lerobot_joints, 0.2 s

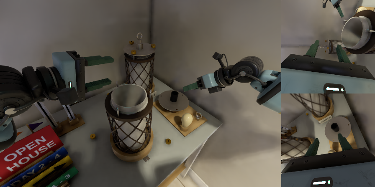R joints 72 64 -43 103 -99 58 15, 586 -333 986, 56 41 -72, 32 -91 -26, 62. L joints 79 32 -43 122 -124 51 102, 514 3 1156, 51 -83 -22, -5 23 -97, 58. Torso joints 437. Base. Head -12 41. Camera 179 -18 1357, 74 -16 -66, -21 -98 0
{"right_j1.pos": 72.1, "right_j2.pos": 64.3, "right_j3.pos": -43.5, "right_j4.pos": 102.5, "right_j5.pos": -99.5, "right_j6.pos": 57.6, "right_j7.pos": 15.0, "right_grip.pos": 57, "left_j1.pos": 79.2, "left_j2.pos": 31.7, "left_j3.pos": -43.4, "left_j4.pos": 122.3, "left_j5.pos": -123.6, "left_j6.pos": 51.3, "left_j7.pos": 101.8, "left_grip.pos": 52, "t1.pos": 437.1, "forward.pos": 0.0, "left.pos": 0.0, "turn_left.pos": 0.0, "pan.pos": -12.4, "tilt.pos": 41.1}

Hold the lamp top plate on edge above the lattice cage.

{"right_j1.pos": 76.4, "right_j2.pos": 59.0, "right_j3.pos": -47.5, "right_j4.pos": 99.3, "right_j5.pos": -108.5, "right_j6.pos": 65.5, "right_j7.pos": 23.7, "right_grip.pos": 57, "left_j1.pos": 74.2, "left_j2.pos": 31.1, "left_j3.pos": -40.0, "left_j4.pos": 122.4, "left_j5.pos": -122.4, "left_j6.pos": 45.8, "left_j7.pos": 104.2, "left_grip.pos": 52, "t1.pos": 437.1, "forward.pos": 0.0, "left.pos": -0.1, "turn_left.pos": 0.0, "pan.pos": -12.4, "tilt.pos": 41.1}
